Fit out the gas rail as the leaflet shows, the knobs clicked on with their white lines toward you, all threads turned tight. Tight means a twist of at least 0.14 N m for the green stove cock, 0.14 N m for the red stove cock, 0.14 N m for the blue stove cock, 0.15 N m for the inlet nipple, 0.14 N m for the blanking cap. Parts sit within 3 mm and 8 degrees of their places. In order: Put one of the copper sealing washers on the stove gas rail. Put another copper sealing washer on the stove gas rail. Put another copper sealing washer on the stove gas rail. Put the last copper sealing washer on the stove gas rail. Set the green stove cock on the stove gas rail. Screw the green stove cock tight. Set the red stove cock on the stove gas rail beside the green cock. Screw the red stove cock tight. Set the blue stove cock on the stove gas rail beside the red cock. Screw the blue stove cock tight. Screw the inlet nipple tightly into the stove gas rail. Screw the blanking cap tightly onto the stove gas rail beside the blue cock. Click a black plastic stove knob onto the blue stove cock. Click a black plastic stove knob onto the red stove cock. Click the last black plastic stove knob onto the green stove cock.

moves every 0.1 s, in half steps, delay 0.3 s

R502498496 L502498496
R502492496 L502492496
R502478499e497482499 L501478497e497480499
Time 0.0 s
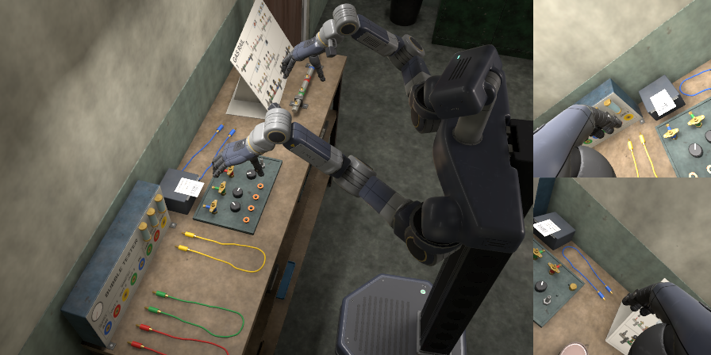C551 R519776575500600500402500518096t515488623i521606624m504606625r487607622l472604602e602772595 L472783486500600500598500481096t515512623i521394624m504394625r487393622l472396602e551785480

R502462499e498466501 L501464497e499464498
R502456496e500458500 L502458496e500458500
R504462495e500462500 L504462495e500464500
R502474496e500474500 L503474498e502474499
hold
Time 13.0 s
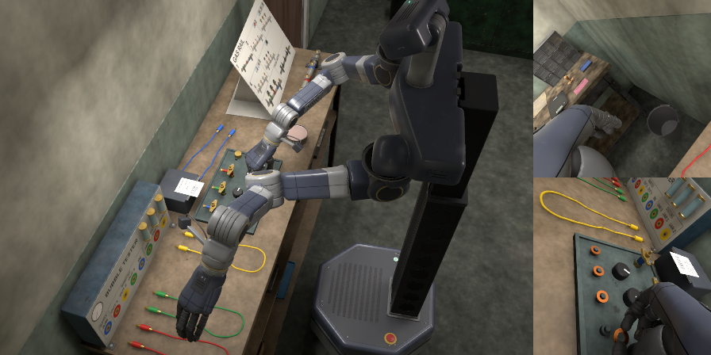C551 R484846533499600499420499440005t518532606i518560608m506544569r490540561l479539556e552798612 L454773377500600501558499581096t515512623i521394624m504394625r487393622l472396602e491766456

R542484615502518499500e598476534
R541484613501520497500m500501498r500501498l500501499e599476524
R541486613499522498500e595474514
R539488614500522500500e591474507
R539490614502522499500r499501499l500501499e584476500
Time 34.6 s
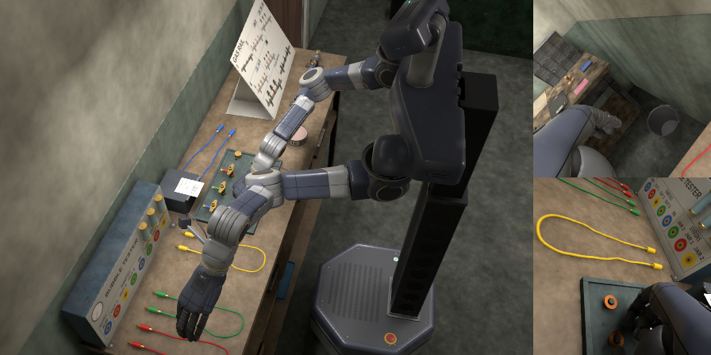C551 R474854504500600501421501439013t517527607i517567608m507544574r490540566l479539560e532799590 L454773377500600501558499581096t515512623i521394624m504394625r487393622l472396602e491766456

Rt499500500i500498500
Rt500499499m500500499r500500499
Rt500501498i501497498m500500497r500500497l500500497
hold
R503492501t501504499i501496498m500500497r500500497
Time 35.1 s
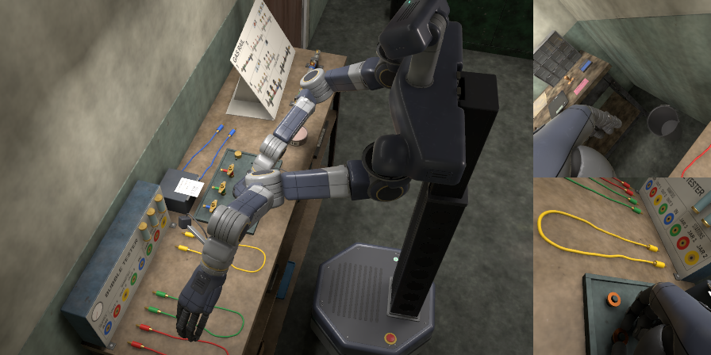C551 R474855504500600500421500439006t517531607i518561608m507544574r490540566l479539560e532799590 L454773377500600501558499581096t515512623i521394624m504394625r487393622l472396602e491766456

R503476501t500504499i500495498m500500497r500500497l501501498
R507460515m500500497r500500497l501501498e497482518
R515450540500502500500t500504498m500500497r500500497l501501498e509480541
R526452569500504500500i501495498m500500497r500500497l500500498e530486561
R534460594500504500500e553492575
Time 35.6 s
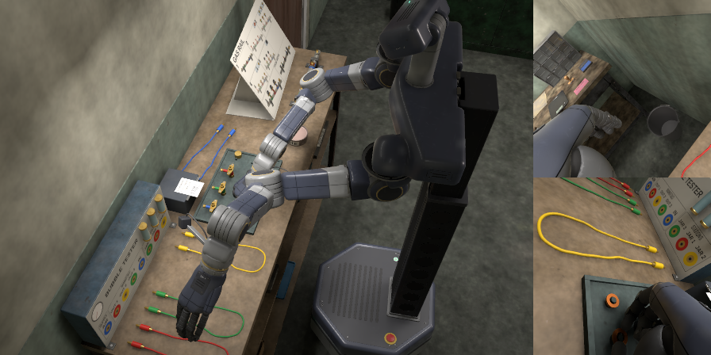C551 R475852504500600500421500439006t518531607i518561608m507544569r490540561l479540556e532797592 L454773377500600501558499581096t515512623i521394624m504394625r487393622l472396602e491766456

R539468610500506500500m500500497r500501498l500500498e568492580
R541476613500508500500e579490579
R541482613502508499500e586488572
R541484613501508497500m500501498r499501499l500501499e591484564
R543486612499510498500e598482557
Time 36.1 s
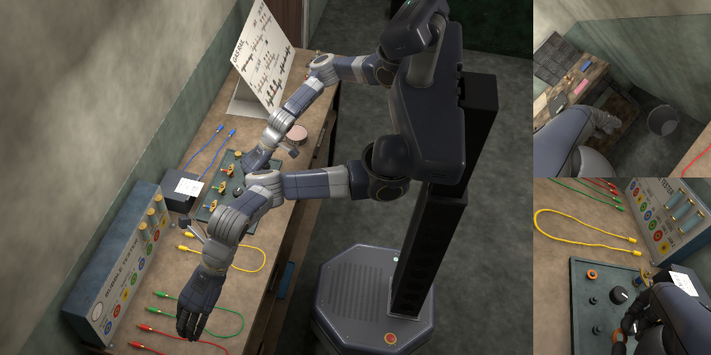C551 R481841524499600500419499442006t518531607i518561608m507544566r490541558l479540553e542795607 L454773378500600501558499581096t515512623i521394624m504394625r487393622l472396602e491766456

R541488613500510500500e602478548
R541490613502510499500r500501499l500501499e601474539
R541490613502510499500
R541492613501510497500
R541492613499510498500
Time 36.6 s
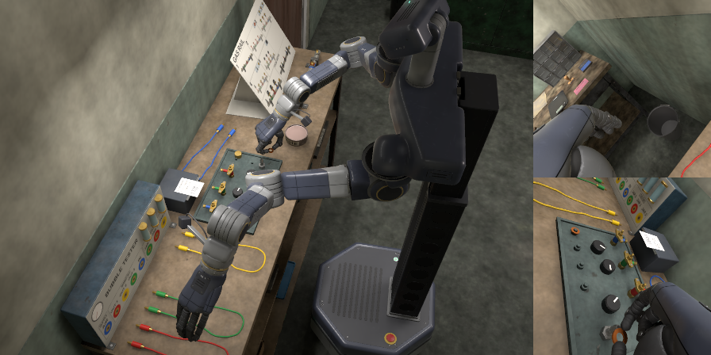C551 R493837558499600500414499450006t518531607i518561608m507545563r490542557l478541552e575790627 L454773378500600501558499581096t515512623i521394624m504394625r487393622l472396602e491766456

R541494613500510500500e588474502
R540494611500510500500e578474497
R540496611502510499500e568480492
R540496611502510499500e558486488
R541498613500510500500e550492486
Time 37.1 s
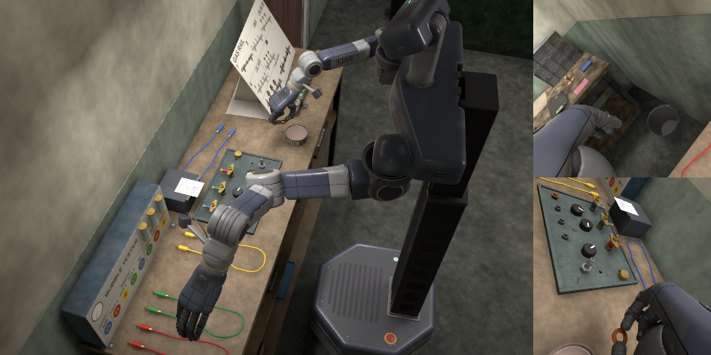C551 R504835590500600500409500459006t518531607i518561608m507545563r490543556l478542551e602783629 L454773378500600501558499581096t515512623i521394624m504394625r487393622l472396602e491766456

R539498614500508500500e541494487
R540500611502508499500e528498488
R539502610502506499500e518500491
R535510591500504500500e507504496
R523520561
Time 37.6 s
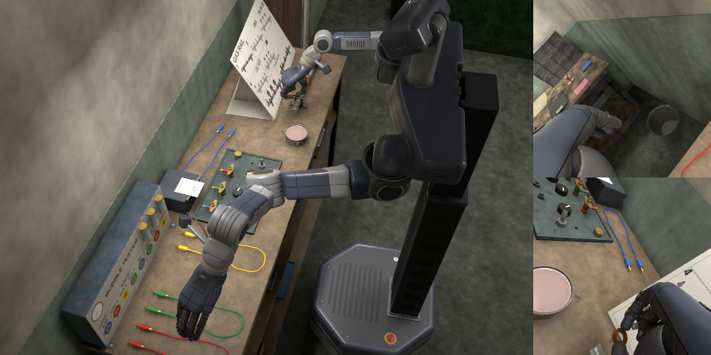C551 R514834621500600500406500467006t518531607i518561608m507545563r490543556l478542551e616781625 L454773378500600501558499581096t515512623i521394624m504394625r487393622l472396602e491766456

R512520530502502499500
R504510510
R503502501
hold
hold
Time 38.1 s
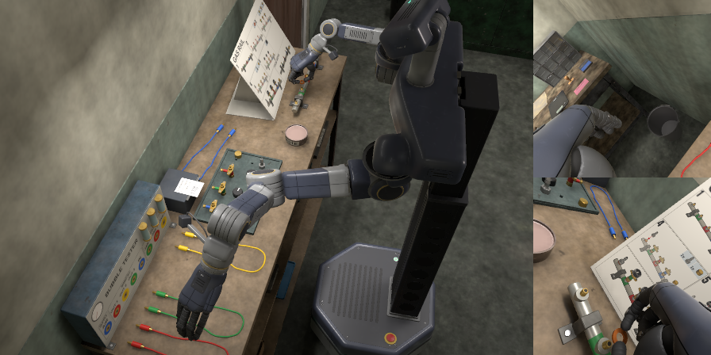C551 R520838639500600500405500470006t518531607i518561608m507545563r490543556l478542551e617782624 L454773378500600500558499581096t515512623i521394624m504394625r487393622l472396602e491766456

hold
hold
R501498497
hold
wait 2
R502518499498500501500
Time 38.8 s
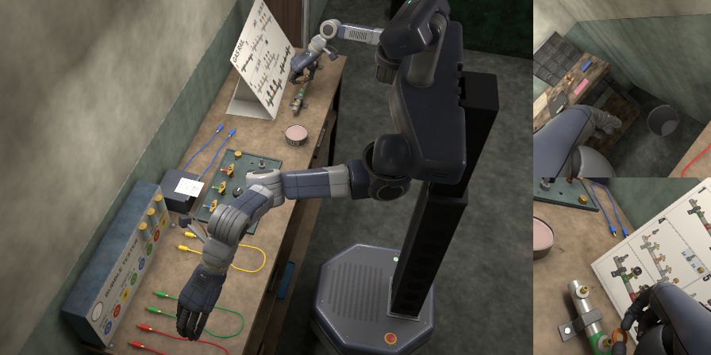C551 R520838639500600501405500470006t518531607i518561608m507545563r490543556l478542551e617783624 L454773378500600500558499581096t515512623i521394624m504394625r487393622l472396602e491766456

R503534501
R502526499t499504497
hold
R503500498
hold
hold
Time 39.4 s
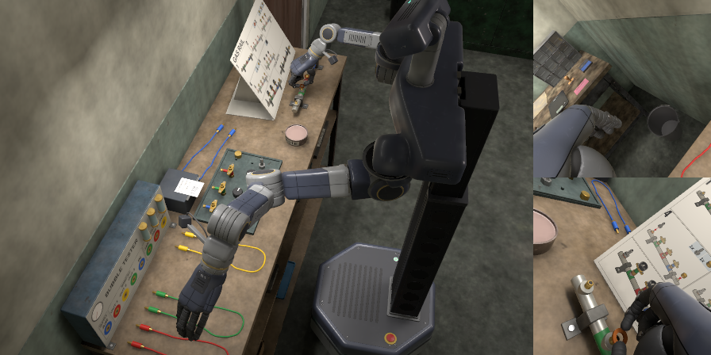C551 R520843639500600500405500470006t518532607i518561608m507545563r490543556l478542551e616786623 L454773378500600500558499581096t515512623i521394624m504394625r487393622l472396602e491766456

hold
R500504500
R500508500
R502510499
R502510499
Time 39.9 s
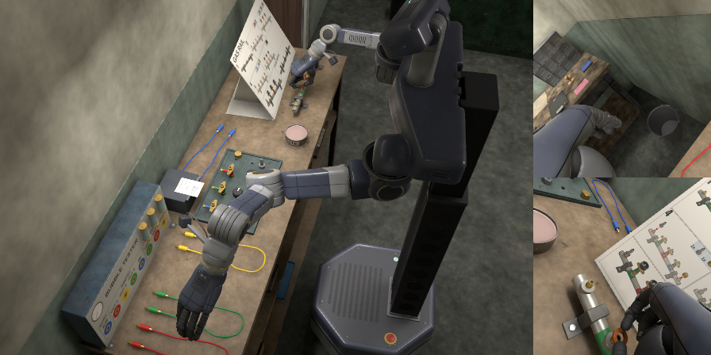C551 R520844639500600500405500470006t518532606i518561608m507545563r490543556l478542551e616786622 L454773378500600500558499581096t515512623i521394624m504394625r487393622l472396602e491766456

R502510499
R502508499
R502504499
hold
hold
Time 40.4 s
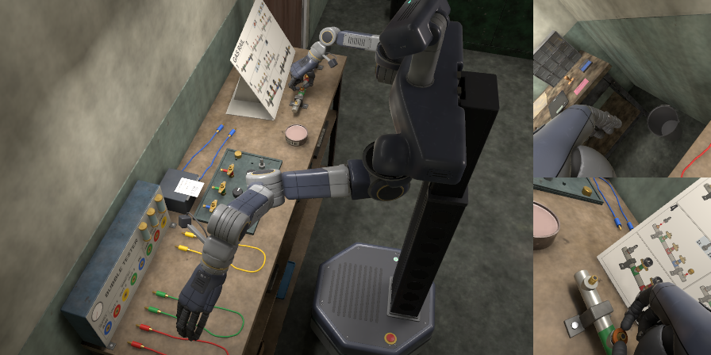C551 R520847639500600500405500470006t518532606i518561608m507545563r490543556l478542551e616787622 L454773378500600500558499581096t515512623i521394624m504394625r487393622l472396602e491766456

Rt500503498i501496498
R502498499501498502500t500501499i500498499
Rt500499500i500501500
R502496499t500497500i500502500
R502484499t500496500i500504500e500486507
R500470493t500496500i500504500m500499504r500500503l501498502
R492466467t500498500i499504499m500499506r500499504l500499503
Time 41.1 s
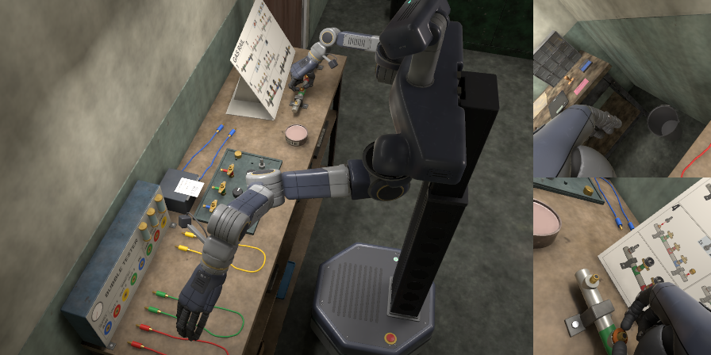C551 R520847639499600500405499469006t518532606i518561608m507545563r490543556l478542551e616788622 L454773378500600500558499581096t515512623i521394624m504394625r487393622l472396602e491766456

R480468437500498500500m500500506r500497504l501498506
R472476412m499500506r500498505l500499504e492486510
R466484394500496500500m499500505r500500504e482488513
R464490388500494500500m500499504r500500504l500500502e473496514
R463492386500494500500i500499500m500500502r500500502e458500516
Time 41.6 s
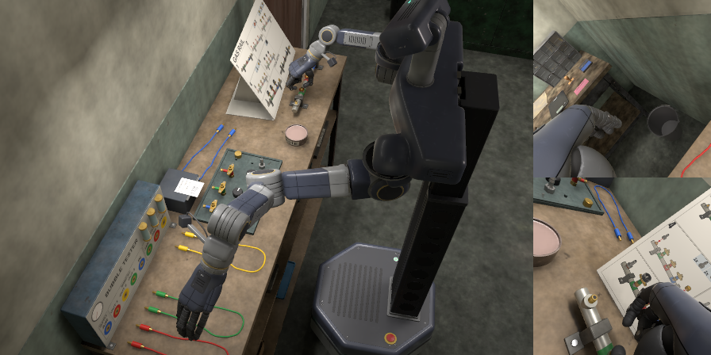C551 R518840632499600500405499469013t518527606i517567608m507544568r490541560l478540554e616785623 L455773378500600500558500581096t515512623i521394624m504394625r487393622l472396602e491766456

R462492387498496501500r500500502l500500502e449504517
R464494388498494501500m500500501
R464496388500494500500l501500501
R464496388500494500500
R464498388498494501500l501499501
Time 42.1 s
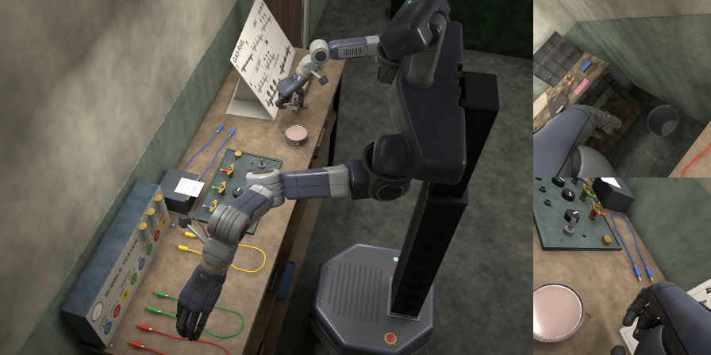C551 R507837599500600500407500464013t518527606i517567607m506544574r490540565l478540559e604784628 L454773378500600500558499581096t515512623i521394624m504394625r487393622l472396602e491766456

R463498389498494501500e404526493
R464500388500492500500e396524486
R464500388500492500500e393526474
R464500391500494500500e394526464
R465502390499494503500e395520454
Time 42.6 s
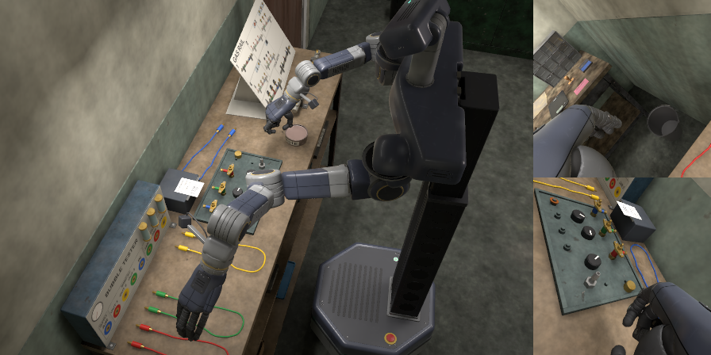C551 R497837571500600500409500459013t518527606i517567607m506543574r490540566l479539560e585789628 L454773378500600500558499581096t515512623i521394624m504394625r487393622l472396602e491766456

R464504388499494503500
R464502388498494501500
R465504390500494500500
R465506390501492502500e410498426
R464508388e417492422
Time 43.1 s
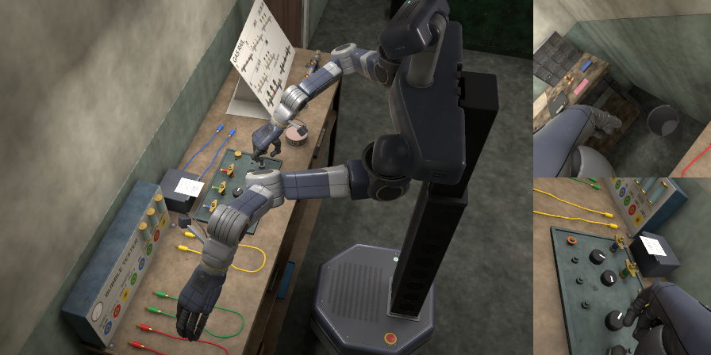C551 R487838540500600500412500453013t518527606i517567607m506543574r490540566l479539560e556796617 L454773378500600500558499581096t515512623i521394624m504394625r487393622l472396602e491766456

R463508389498494501500e426492414
R466512392498494501500e439492411
R469518399e451492413
R478528429499498503500
R489532462499498503500
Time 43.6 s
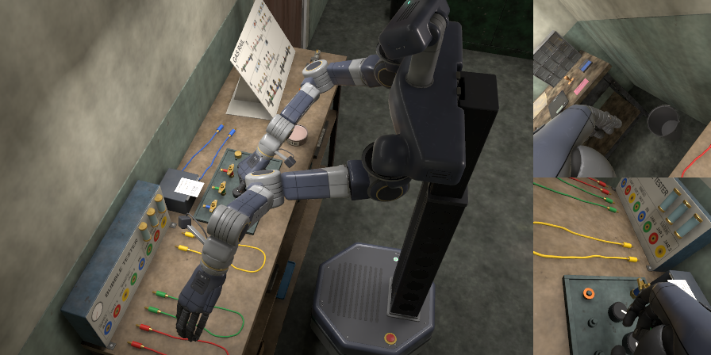C551 R476840509500600500415501448013t518527606i517567607m506543574r490540566l479539560e532795595 L454773378500600501558499581096t515512623i521394624m504394625r487393622l472396602e491766456

R496522486
hold
hold
hold
hold
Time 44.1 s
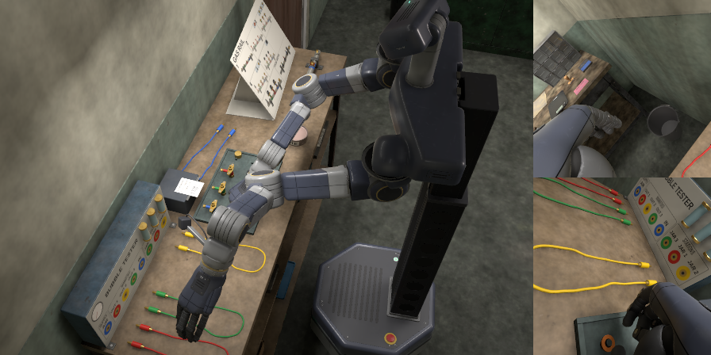C551 R471847492500600500416500446013t518527606i517567607m506543574r490540566l479539560e525795579 L454773377500600501558499581096t515512623i521394624m504394625r487393622l472396602e491766456

hold
R502498503
hold
R502498503
hold
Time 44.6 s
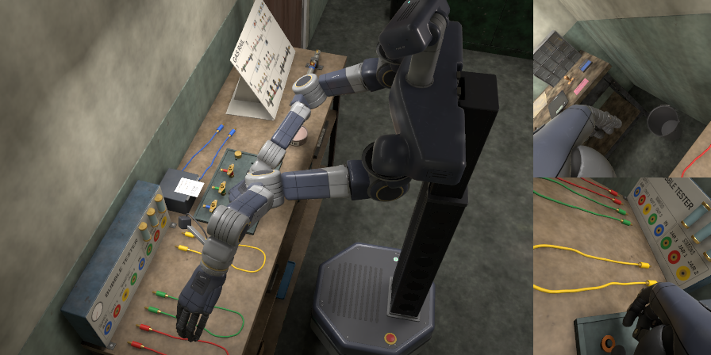C551 R471847492499600500416500446013t518527606i517567607m506543574r490540566l479539560e525796579 L454773377500600501558499581096t515512623i521394624m504394625r487393622l472396602e491766456

hold
R503516501
R503534501499500498500
R503538501
R503532501t500504500i501496500
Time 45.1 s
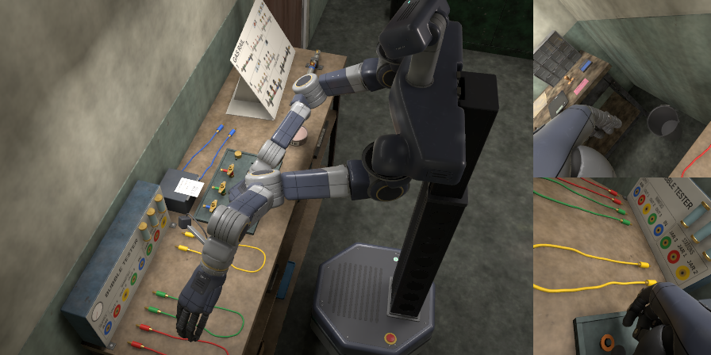C551 R471847493499600500416499446013t518527606i517567607m506543574r490540566l479539560e525796580 L454773378500600501558499581096t515512623i521394624m504394625r487393622l472396602e491766456

R503518501t500505500i501495500
hold
Ri500495500
Rt500498500i500499500
Rt500500498i500497498m500500498r500500499l500501498
